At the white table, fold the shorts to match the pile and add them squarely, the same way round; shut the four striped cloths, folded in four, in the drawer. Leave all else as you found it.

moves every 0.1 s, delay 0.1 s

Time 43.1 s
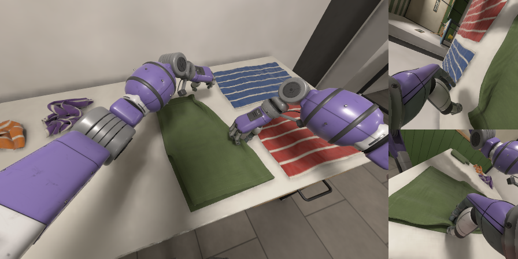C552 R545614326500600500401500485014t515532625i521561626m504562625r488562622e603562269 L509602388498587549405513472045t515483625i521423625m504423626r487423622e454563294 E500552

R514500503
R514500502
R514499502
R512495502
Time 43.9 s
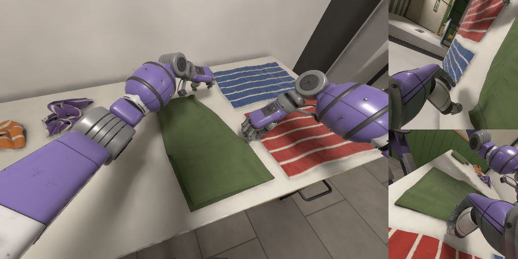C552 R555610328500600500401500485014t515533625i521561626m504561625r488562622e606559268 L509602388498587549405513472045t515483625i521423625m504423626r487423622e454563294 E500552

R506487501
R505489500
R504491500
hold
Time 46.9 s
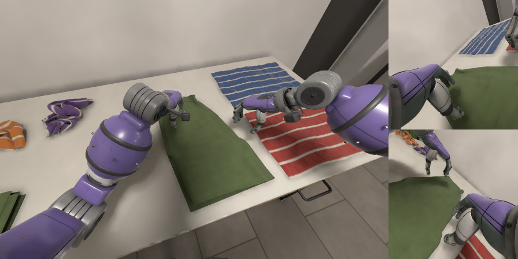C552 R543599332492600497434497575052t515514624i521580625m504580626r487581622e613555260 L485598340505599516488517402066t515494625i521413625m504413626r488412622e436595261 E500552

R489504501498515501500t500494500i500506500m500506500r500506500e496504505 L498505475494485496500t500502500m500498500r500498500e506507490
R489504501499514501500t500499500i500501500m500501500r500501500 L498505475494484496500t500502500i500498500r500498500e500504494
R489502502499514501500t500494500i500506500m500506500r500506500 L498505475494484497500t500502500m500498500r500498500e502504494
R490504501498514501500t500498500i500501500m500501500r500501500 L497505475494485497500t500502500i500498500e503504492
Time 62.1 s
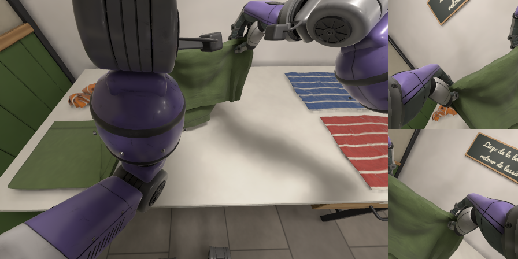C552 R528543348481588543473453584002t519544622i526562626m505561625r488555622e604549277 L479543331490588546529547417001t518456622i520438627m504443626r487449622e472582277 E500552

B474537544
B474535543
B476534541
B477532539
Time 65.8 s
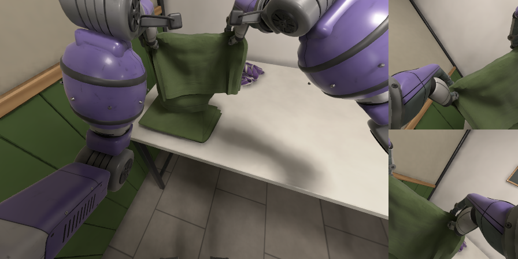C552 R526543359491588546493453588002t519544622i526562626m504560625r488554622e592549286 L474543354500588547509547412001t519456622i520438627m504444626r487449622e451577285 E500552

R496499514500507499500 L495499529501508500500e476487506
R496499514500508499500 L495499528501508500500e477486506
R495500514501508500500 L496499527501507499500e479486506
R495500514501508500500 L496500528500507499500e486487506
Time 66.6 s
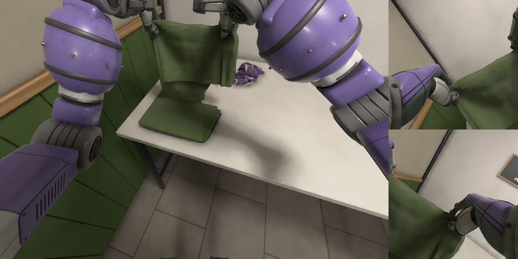C552 R522543372501588547513453587002t519544622i526562626m504560625r488555622e577546295 L470543379511589545489546412000t519456622i520438627m504444625r487449622e437565291 E500552

R494500514501507500500 L497500528501508499500
R494500515500507500500 L498500528501508499500e497480509
R494500515500507500500 L498499528501507500500
R495500511500506500500 L497499523501506500500
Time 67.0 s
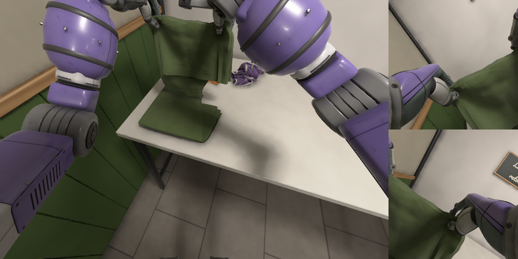C552 R520543378507588547523453585002t518544622i526562626m504560625r488555622e569544298 L469543391517588544480547414000t519456622i520438627m504444625r487449622e437558294 E500552

R497500508501504500500 L499499516501505500500
R499499504501502500500 L500499508
hold
hold
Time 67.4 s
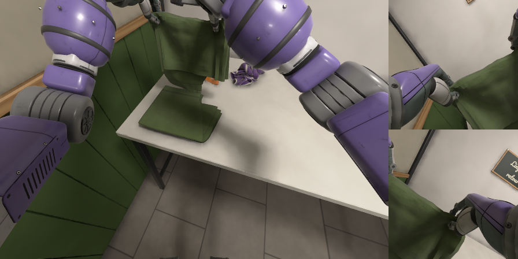C552 R518543382510588546529453583002t518544622i526562626m504560625r488555622e564543299 L469543398520588543474547416000t519456622i520438627m504444625r487449622e438551297 E500552

hold
L500500500
hold
hold
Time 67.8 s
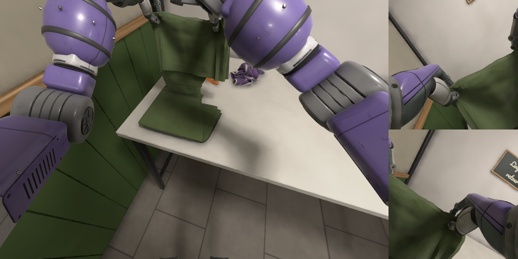C552 R518543382510588547529453583002t518544622i526562626m504560625r488555622e564543299 L469543399519588543474547416000t519456622i520438627m504444625r487449622e438552297 E500552

hold
hold
hold
hold
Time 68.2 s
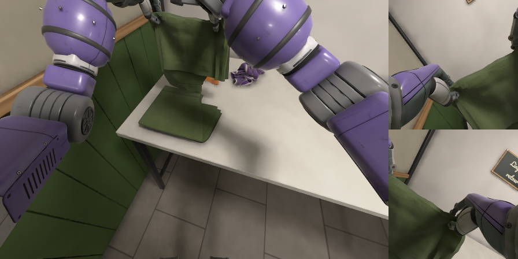C552 R518543382510588547529453583002t518544622i526562626m504560625r488555622e564543299 L469543399519588543474547416000t519456622i520438627m504444625r487449622e438552297 E500552

hold
hold
hold
hold
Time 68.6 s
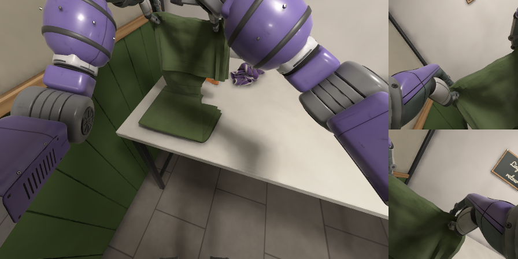C552 R518543382510588547529453583002t518544622i526562626m504560625r488555622e564543299 L469543399519588543474547416000t519456622i520438627m504444625r487449622e438552297 E500552

hold
hold
hold
hold
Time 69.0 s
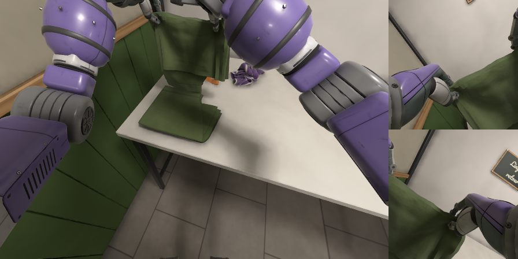C552 R518543382510588547529453583002t518544622i526562626m504560625r488555622e564543299 L469543399519588543474547416000t519456622i520438627m504444625r487449622e438552297 E500552

hold
hold
hold
hold
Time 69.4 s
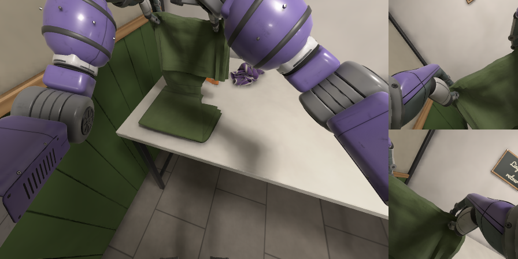C552 R518543382510588547529453583002t518544622i526562626m504560625r488555622e564543299 L469543399519588543474547416000t519456622i520438627m504444625r487449622e438552297 E500552

hold
hold
hold
hold
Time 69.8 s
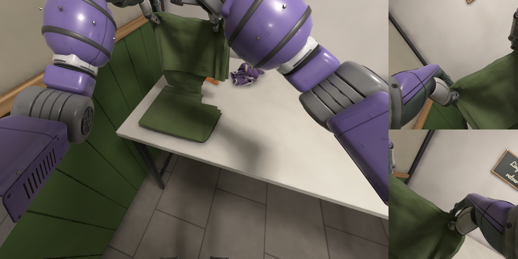C552 R518543382510588547529453583002t518544622i526562626m504560625r488555622e564543299 L469543399519588543474547416000t519456622i520438627m504444625r487449622e438552297 E500552

hold
hold
hold
R502500504 L502500504
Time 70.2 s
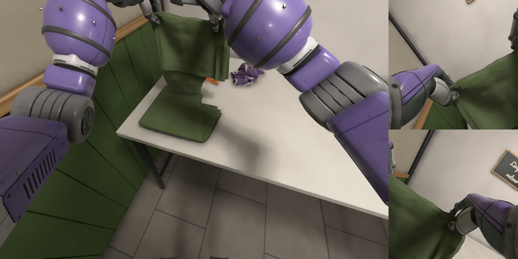C552 R518543382510588547529453583002t518544622i526562626m504560625r488555622e564543299 L469543399519588543474547416000t519456622i520438627m504444625r487449622e438552297 E500552

R504500510 L504500510
R506501516501500499500 L506501516501500500500
R508502520 L507502520502500500500
R508502521502500499500e498494501 L508502521502500499500
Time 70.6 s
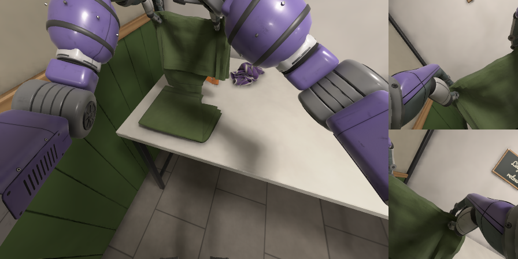C552 R520543386510588547528452583002t518544622i526562626m504560625r488555622e563542300 L470543403520588544474548416000t519456622i520438627m504444625r487449622e440548298 E500552

R508503520 L508502521502500499500
R506509513502500500500 L505508513
R502516506503500500500 L502516505502499500500
R499519498503500499500 L499520498503499499500
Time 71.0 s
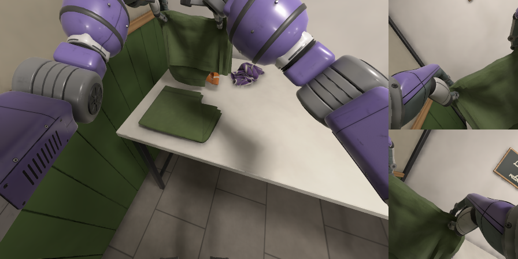C552 R523546394511587549528450582002t518544622i526562626m504560625r488555622e562541300 L473546411520587545474550417000t519456622i520438627m504444625r487449622e446541301 E500552

R497520492503500499500 L497520492503500499500
R496518487503500499500 L495518487504500499500
R496518484504501499500 L495518485504500498500
R495518483504501499500 L494518484504500498500e483531485
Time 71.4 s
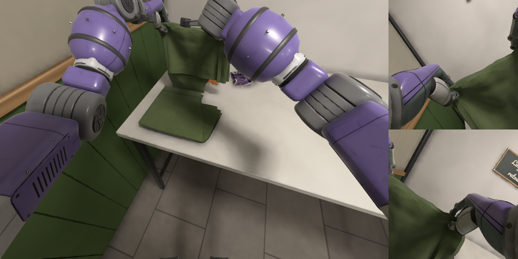C552 R522554392512584552528447580002t518544622i526562626m504560625r488555622e564548298 L472554408521584550475554419000t519456622i520438627m504444625r487449622e443553297 E500552

R494517483504500498500 L494517483504500499500
R494517483503500498500e507512494 L494517483503500499500
R495517484503500499500 L495517483503500498500
R495517484504500499500 L495517484504500498500
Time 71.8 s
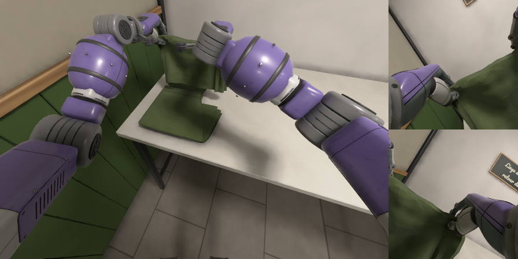C552 R520561385514581557527441576002t518544622i526562626m504560625r488555622e567555295 L470561401523581554476559423000t519456622i520438627m504444625r487449622e437566290 E500552

R495517483504500499500 L494517484504500499500i499530486
R495516484503500499500 L494516484503500499500
R494517484503500499500 L494517483503500499500
R494517483503500499500 L495517483503500499500
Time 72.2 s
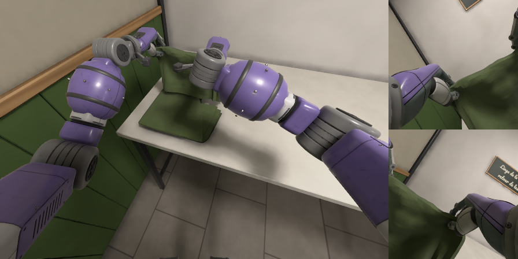C552 R518569378515577562526437573002t518544622i526562626m504560626r488555622e569561292 L468569394524577559477563426000t520456622i522438627m504444626r487449622e433576282 E500552

R494517482503501499500e501510494 L495516483503500499500
R494516483503501499500 L494516483503500499500
R494516483502500498500 L494516483503500499500
R494516483502500499500 L494516483503500498500
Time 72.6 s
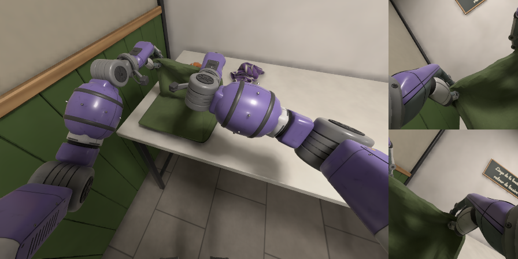C552 R515576371516574565526433570002t518544622i526562626m504560626r488555622e569566289 L465576387525574562478567429000t520456622i522438627m504444626r487449622e429584273 E500552

R495516483503500499500 L494516483
R494516483503500499500 L494516483502500499500
R495516484502500499500 L495515484503500499500
R495513487502500499500 L496513487
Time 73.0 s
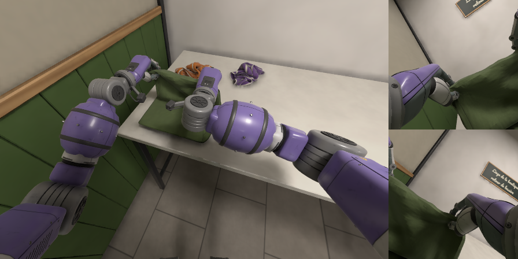C552 R513583363518571568524430567002t518544622i526562626m504560626r488555622e569572286 L463583379526571565480570431000t520456622i522438627m504444626r487449622e426590264 E500552

R497509490 L497510490502500500500
R498504495e500500500 L498504495
L499502499
hold
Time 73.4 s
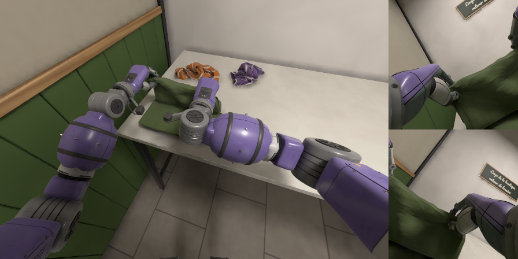C552 R511587359518570569524428566002t518544622i526562626m504560626r488555622e568574284 L462587375526569567480572434000t520456622i522438627m504444626r487449622e424592259 E500552

hold
R500500500
hold
R500501499501500500500
R499503497 L499502497
R498505493 L498505493501500499500
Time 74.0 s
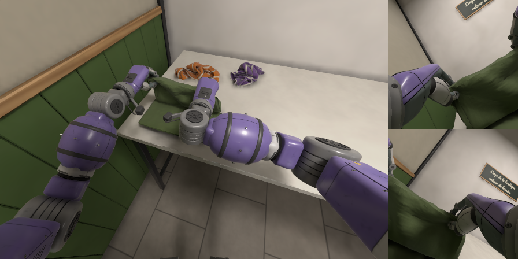C552 R511587359518569570524428565002t518544622i526562626m504560626r488555622e568574284 L461587375526569567480572434000t520456622i522438627m504444626r487449622e424592259 E500552

R496508488501500499500 L496508488
R495510485502500499500 L495510485502500499500
R495512484502500500500 L494512483
R495512484502500500500 L494512484502500500500
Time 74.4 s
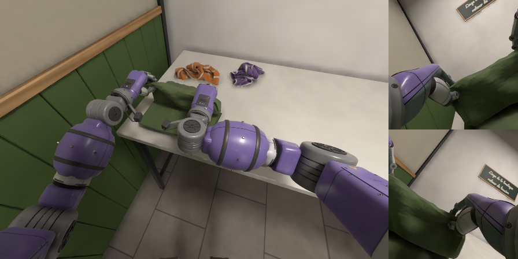C552 R510590354519568571523427564002t518544622i526562626m504560626r488555622e568577282 L460590371527568568481573435000t520456622i522438627m504444626r487449622e422594253 E500552

R494512483502500499500 L494512484502500500500
R494512483502500499500e496507496 L495513483502500499500
R495512484e496506496 L495512483
R495513484502500499500e496507494 L494513484501500499500
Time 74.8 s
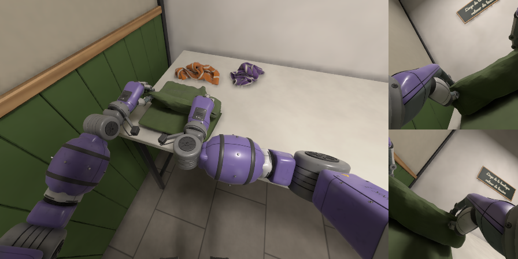C552 R507595347519566573523425562002t518544621i526562626m504560626r488555622e567580280 L458595363528566570481575437000t520456622i522438627m504444626r487449622e419595245 E500552

R494512483 L494511484502500499500
R494512483e494512489 L495512483
R494511483e494516484 L494511482
R495510483e494518481 L494510483
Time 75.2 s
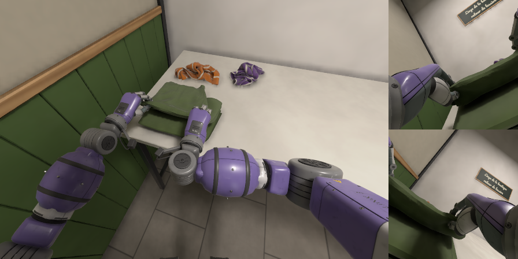C552 R505601340519564574522424561002t518544622i526562626m504561626r488555622e565584276 L455601356528564571482577438000t520456622i522438627m504444626r487449622e415596237 E500552

R495510482e494517480 L494510483
R494510483e494516480 L494511483
R495508486501500500500e494513483 L495509486
R496507489e496509487 L497506489
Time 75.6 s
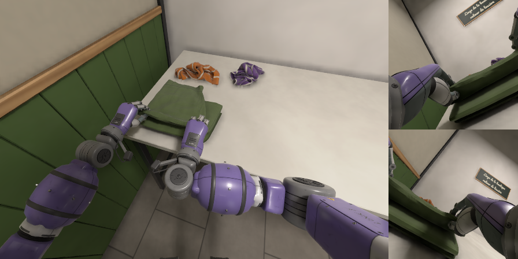C552 R502605333519565574522424561002t518544622i526562626m504561626r488555622e562591268 L453605349528564571482577438000t520456622i522438627m504444626r487449622e412594229 E500552

Re498504493 L498503494
R500501498
hold
hold
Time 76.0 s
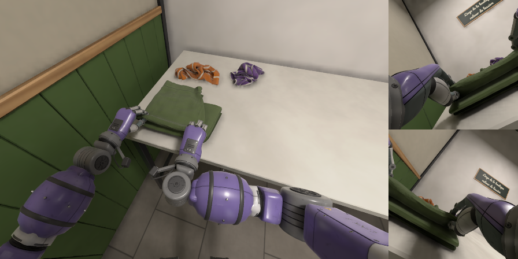C552 R502607330519564574522423560002t518544622i526562626m504561626r488555622e561594264 L452607346528564571482577438000t520456622i522438627m504444626r487449622e411594227 E500552

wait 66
R499500499
R499501497 L499501497
R498502495e497505493 L498501495
R497502494e496507490 L497501494
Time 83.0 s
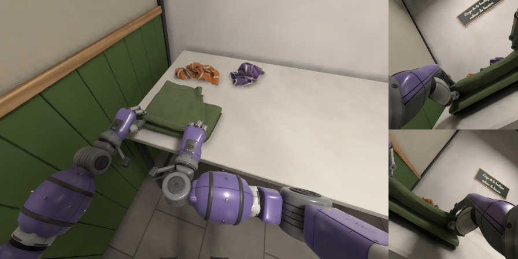C552 R501607329519564574522423560002t518544622i526562626m504561626r488555622e561594264 L452607346528564571482577438000t520456622i522438627m504444626r487449622e410594226 E500552

R497501494e496506490 L497502494
R499501496 L498501496
hold
hold
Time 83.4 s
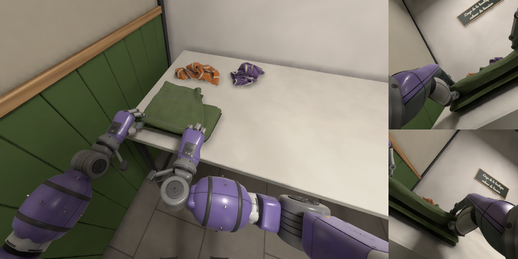C552 R500608327519564574522423560002t518544622i526562626m504561626r488555622e560597260 L451608344528564571482577438000t520456622i522438627m504444626r487449622e409593224 E500552

R500500500
hold
Rt502529484i494476490m501487494 Lt500471484i497528488m501512494
Rt501526486i494478491m501488495 Lt497485494i498518493m500507496r500497500
Rt501523488i492480492m501489495 Lt495503502i499507498m500500499r500493500
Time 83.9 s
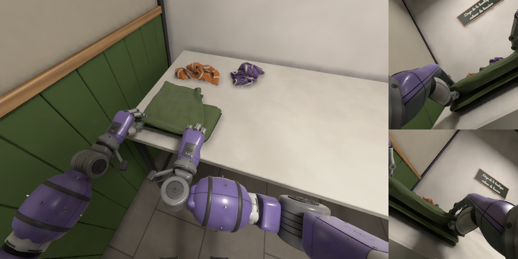C552 R501608327519564574522423560001t518544622i530560625m504561626r488555622e560596260 L451608344528564571482577438000t520456622i522438627m505444626r487449622e409593224 E500552

R500499499t499510496i491488496m500493497r500501499 Lt495508502i499504498m500498499r500492500
Rt499495502i496495499m500497499r500503499 Lt494508502
Rt499491502i498497499m500498499r500503500 Li499504499m500500499r500499500
Rt499489502i499500499m500501499r500506500 L500499500t497506500i499499499m500497499r500497500
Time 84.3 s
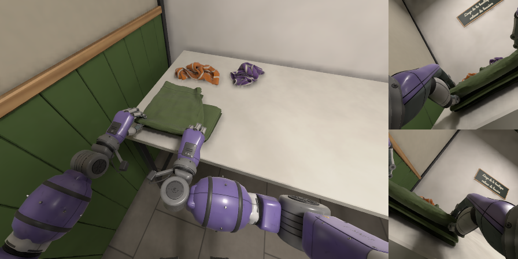C552 R500607327519564574522423560006t516539624i522560626m504560626r488558621e560596260 L451608344528564571482577438010t515466625i521441625m504441625r487441622e409593224 E500552

Rt499492501i499502500r500504500 Lm499496500
Rt499494500i499502500m500502500 Lt499504499i500497500
Rt500499500 L500500499t500501500r500498500
Rt500499500i500503500m500503500r500503500 Lt501500500i501496501m500498500r500497500
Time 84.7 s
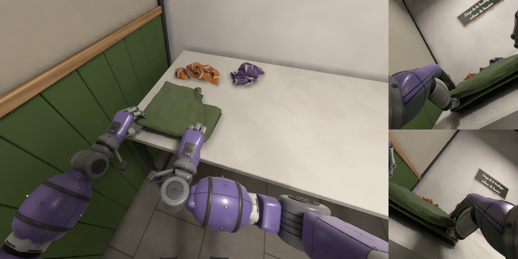C552 R501607327519564574522423560017t515529625i521562625m504562625r488562622e560596260 L451607344528564571482577438018t514471624i520439625m503437625r487438622e409593224 E500552

R499499500t500501500i500501500m500501500r500502500 Li500498500m501499500
R499499499t500497500i500505500m500505500r500505500 Lt501502500i500495500m501496500r500495500
Rt500500499i500501500m500501500r500501500 L499499499t501500500i500499500m500499500r500499500
R500500498t500495500i500505500m500505500r500505500 L499499498t501505500i500494500m500495500r500495500
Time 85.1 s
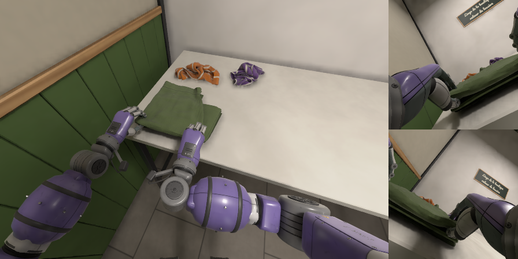C552 R500607327520564574522423560022t515528625i521565625m504565625r488566622e560597260 L451607343528564571482577438022t515472625i521435625m504435625r487434622e409593224 E500552

R499499498t500499500i500502500m500502500r500501500 L499500498t500501500i500498500m500499500r500499500
R499499497t500495500i500505500m500506500r500505500 L499500498t500505500i500495500m500495500r500495500
R499500497t500498500i500502500m500502500r500502500 L499499497t500502500i500498500m500498500r500498500
R498500495t500495500i500505500m500505500r500505500 L499499495t500506500i500495500m500495500r500495500
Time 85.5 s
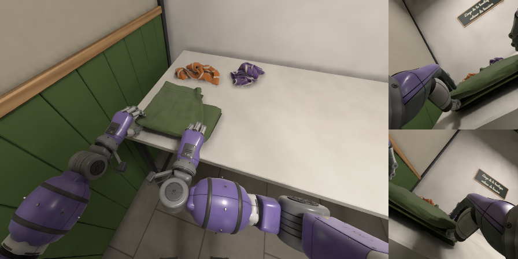C552 R500607326519564574522423560030t515524624i521569625m504570625r488570622e560597260 L450607342528564571482577438030t515475625i521430625m504431625r487430622e409593223 E500552

R497499491t500499500i500502500m500501500r500502500 L498499491t500501500i500499500m500498500r500498500
R496498488t501495500i500505500m500505500r500505500 L496498488t500505500i500496500m500495500r500495500
R495497486t501499500i500501500m500501500r500501500 L495498486t500501500i500499500m500499500r500499500
R495498486t500495500i500505500m500505500r500505500e494508486 L495498486t500505500i500495500m500495500r500495500
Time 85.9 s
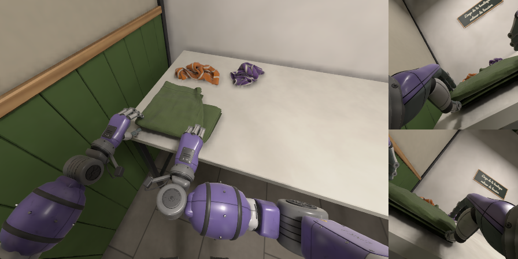C552 R499606322519564574522423560038t515521624i521574625m504574625r488574622e559598258 L449606338528564571482577438038t515479625i521427625m504426625r487426622e408592220 E500552

R495498486t500499500i501500500m501500500r500501500e493510480 L495498486t500501500i500499500m500499500r500500499
R496496487t500495500i500504500m500504500r500504500e494507484 L496496487t500505500i500496500m500496500r500496499
R497494489499500500500t500499500i500499500m500499500r500499500 L496494489499500501500t500501500i500501500m500501500r501500500
R497491491498500501500t500496500i500504500m500504500r500504500 L497491491498500501500t500504500i500496500m500497500r500496500
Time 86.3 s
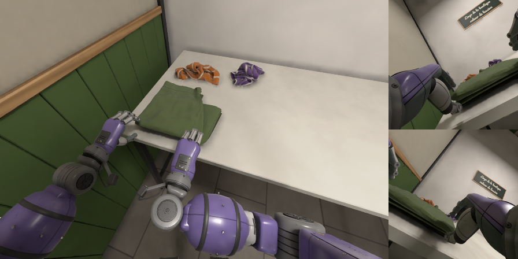C552 R497605316519564574522424561045t515517624i521577625m504577625r488577622e556601252 L447605332528564571482576438045t515483625i521423625m504423625r487423621e406590214 E500552

R497488493498500501500t501500500i500501500m500501500r500501500 L498488494498500501500t501500500i500499500m500501500r500500501
R498486495497500501500t500496500i500504500m500504500r500504500e494503494 L499486495497500501500t500504500i500496500m500496500r500496500
R499486496497500501500t500499500i499500500m499500500r500500499 L499486495497500501500t501500500i500501500m500499500r500500499
R499485495498500501500t500496500i500503500m500503500r500503500 L498485494497500501500t500503500i500497500m500496500r500497500
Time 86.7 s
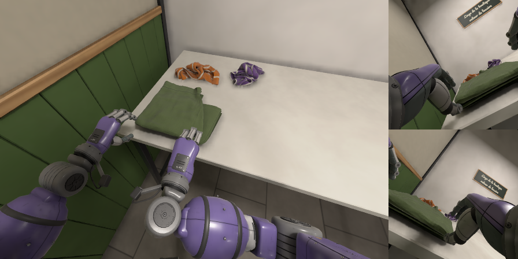C552 R496600313518568571523427564050t515515624i521579625m504579625r488580622e555602250 L446600329527568569481574435049t515486625i521421625m504421625r488420622e406589210 E500552

R498485495498500501500t500499500i500501500m501500500r500501500e491503490 L498486495t500500499i500499500m500499500r500499500
R498488496498500500500t500498500i500503500m501503500r500503500e490504488 L498488496498500500500t500503500i500497500m500497500r500497500
R499491496498500500500i500502500m500502500r500502500 L499491497498500500500
R500495498 L500494498
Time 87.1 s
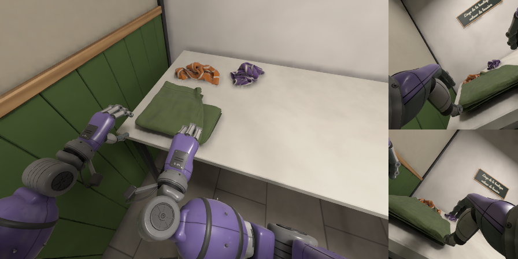C552 R495594311518570569524429566054t515513624i521581625m504581625r487582621e551603247 L445594327527570566480571433054t515487624i521419625m504419625r488418621e406589209 E500552

R500498499t500499500
hold
hold
R500500502
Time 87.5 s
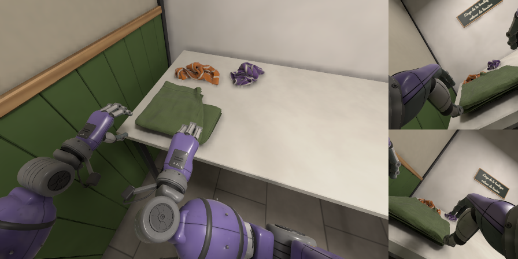C552 R495593310518571569524429567055t515512624i521582625m504582625r487583621e550603246 L445593327527570566480571432056t515489624i521418625m504418625r487417621e406589209 E500552

R502496509498498499500 L501498501499500501500
R504492518497496498500 L501495502498500501500
R506488528495494496500 L503491503497500501500
R508484536494492495500e509489527 L504489503497501501500
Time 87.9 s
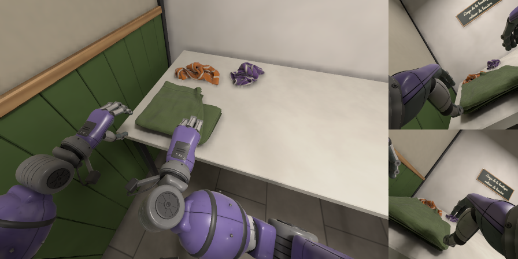C552 R496591316517572567519431570056t515512624i521582625m504582625r487583621e551602249 L446592327526572564479569431056t515489625i521418625m504418625r487417621e406589210 E500552

R509482539493491494500e510487530 L504488503497501501500
R510482538493491494500e511486528 L503488503496500501500
R516485531494491496500e518487521 L503489504495499502500
R524489522494491498500t500501500r500499500e528489513 L502490505495499502500t500499500m500501500r500501500
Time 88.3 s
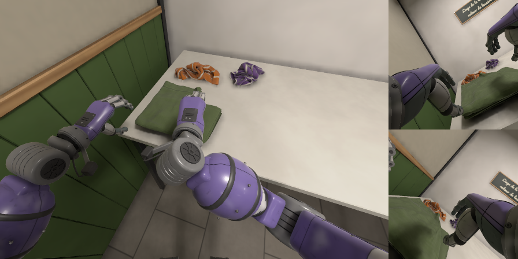C552 R500584332515578561504438578056t515512624i521582625m504582625r487583621e555597260 L447587328525576560478565427056t515489625i521418625m504418625r488417621e406590215 E500552

R535493512494491501500i500499500m500499500e540491502 L501492506495499503500
R543495505494491502500i500499500m500499500e550490493 L500493507494498503500
R546497501494491503500t500505500i500497500r500499500e554487488 L500493507494498503500t500499500i500501500m500501500
R545498500494491503500t500501500i500499500m500499500r500499500e554483485 L500494507494498503500r500501500
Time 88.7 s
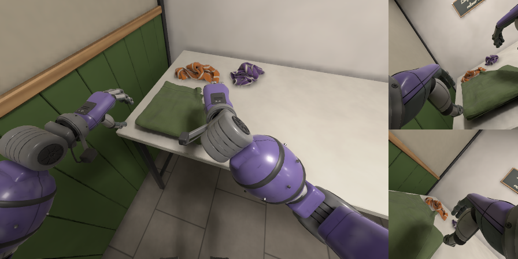C552 R516581336506583555493445583054t515512624i521581625m504581625r487582621e571592262 L447583331520582554477558422055t515488624i521418625m504418625r488418621e406591223 E500552

R544498500494491502500t500505500i500497500m500498500r500499500e554478483 L500494507494498504500t500495500i500503500m500501500
R543497501494491502500t500499500i501500500m500499500r500499500 L500494507494498504500t500498500i500502500m500501500r500502500
R545498501493490503500t500499500i501500500m500499500r500499500 L499494508493498503500t500495500i500503500m500502500r500501500
R542498500494491503500i500501500r500499500 L499494507494498503500t500501500i500501500m500501500r500501500
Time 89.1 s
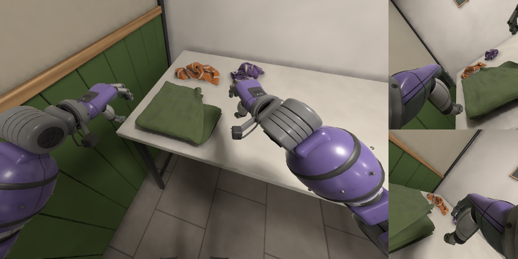C552 R534580336496588548483452586049t515515625i521579625m504580625r488581621e595583255 L447581334514587547477549416050t515485625i521421625m504420625r488419621e405590233 E500552

R535497501495493503500i499500500 L499494505495499503500i500499500
R524498501496495502500 L500496503496499502500i500499500
R512500500
L500499501
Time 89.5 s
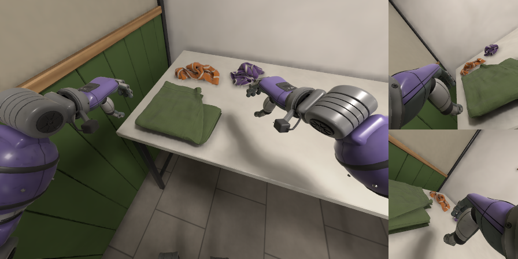C552 R548579336489591541476458587051t515514625i521580625m504580625r488580621e611570247 L447579336510591541477542412050t515486625i521421625m504420625r488420621e404587240 E500552

R500500500
R500500500
hold
B502497499
B506492496
